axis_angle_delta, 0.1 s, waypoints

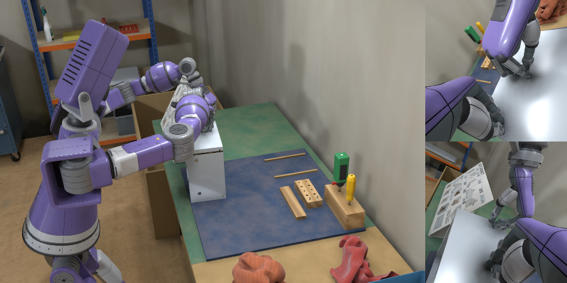R 461 287 1101, 2 5 -100, 48 88 5, 0, tips 12 43 120, 23 47 125, 3 49 124, -13 51 122. L 482 392 1101, -13 13 -98, -74 64 19, 0, tips 15 -39 125, 21 -52 125, 4 -55 125, -12 -55 121. Base. Camera 210 -1397 1999, 14 86 -49, 98 -20 -6

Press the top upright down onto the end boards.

right position: 0.2 0.0 2.1; rotation: -0.96 0.23 -0.13 1.5; thumb: 0.0 -0.2 0.1; index: 0.2 0.5 0.2; middle: 0.0 0.3 0.2
left position: -0.1 0.3 1.9; rotation: 0.68 0.72 -0.12 1.0; gripper: 0.8; thumb: -0.1 0.0 -0.1; index: 0.1 -1.9 0.4; middle: -0.1 -0.1 0.1; ring: 0.0 0.0 0.0
base: 0.0 0.0 0.0
